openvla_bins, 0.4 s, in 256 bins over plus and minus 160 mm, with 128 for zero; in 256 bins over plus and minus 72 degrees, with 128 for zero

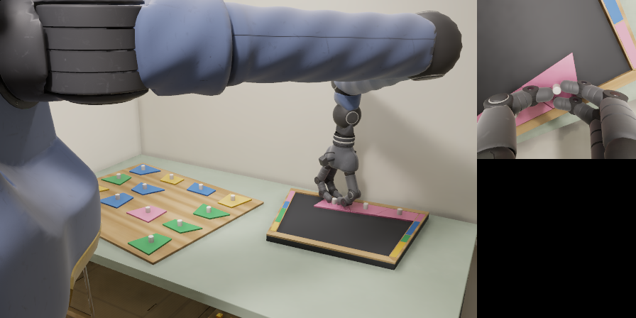R 286 126 1377, -4 94 34, -53 -31 79, 4, tips 0 -16 159, 15 15 161, -15 6 158. Base. Camera 600, 0 -94 -33

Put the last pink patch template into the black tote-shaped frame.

126 119 124 128 128 128 41 128 123 128 128 133 127 128 139 130 128 128 128
